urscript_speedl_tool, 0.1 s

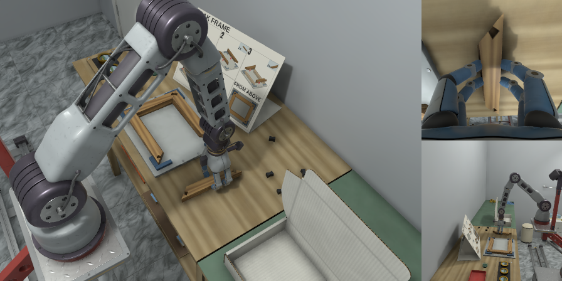R 22 1035 713, 0 100 0, 48 0 -88, 28, tips 19 -22 146, 18 22 146, -18 22 146, -18 -23 146. Base. Camera 1884, 1 76 64, 100 -1 0

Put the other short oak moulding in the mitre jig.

speedl(in_tool([0.005, -0.009, -0.140, 0.00, 0.00, 0.00]), a=5)
rq_move(228)
set_thumb([0.000, 0.000, 0.000])
set_index([0.000, 0.000, 0.000])
set_middle([0.000, 0.000, 0.000])
set_ring([0.000, 0.000, 0.000])
set_base([0.000, 0.000, 0.00])
